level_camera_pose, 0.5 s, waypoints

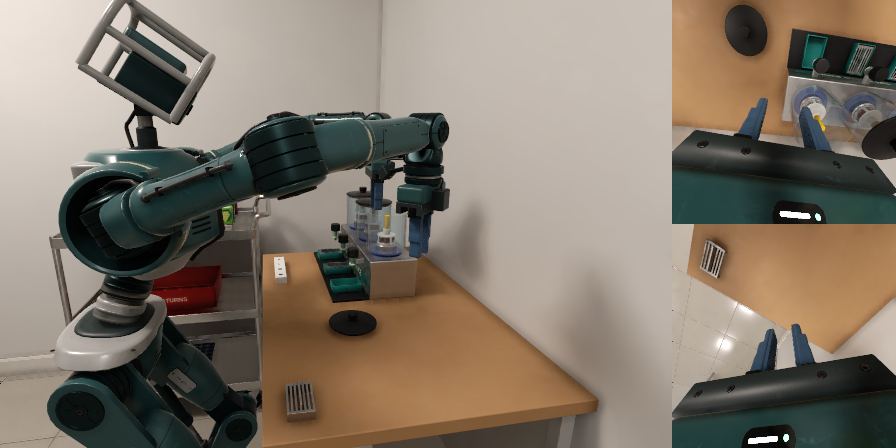R 153 220 675, 0 100 0, 57 0 82, 22. L 110 210 1039, 0 100 1, -8 -1 100, 46. Base. Camera 504, 0 25 97, 100 0 0
R538555419500600500557500582022 L528552510500600501492499600046 B500500500

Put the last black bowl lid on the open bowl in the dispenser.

L514591482499600500492500600046
